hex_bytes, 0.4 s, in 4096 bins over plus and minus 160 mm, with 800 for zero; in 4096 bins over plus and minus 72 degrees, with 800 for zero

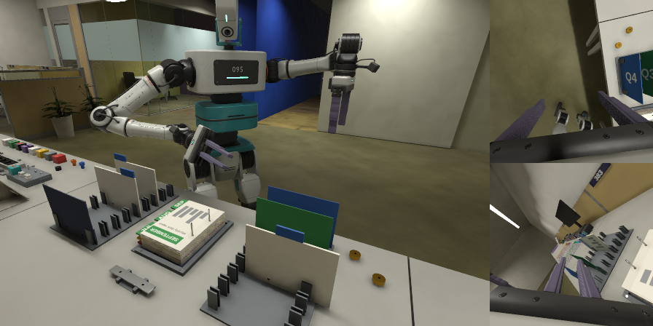R -56 291 734, 67 10 -73, -42 87 -26, 27. L 326 211 877, 0 100 0, -53 0 -85, 128. Base. Camera 512, 0 38 93, 100 -1 0

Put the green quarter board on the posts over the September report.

85F7CAA93818705667C93800800800800800800000800800800
